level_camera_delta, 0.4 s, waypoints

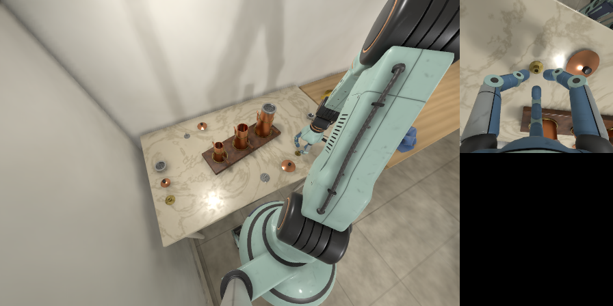R 362 643 416, 0 100 -1, -96 0 -27, 27, tips 0 -22 146, 19 11 146, -18 11 146. Base. Camera 701, 0 86 51, 100 0 0

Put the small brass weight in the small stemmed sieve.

R501537500500500500501t500500500i500500500m500500500 B500500500
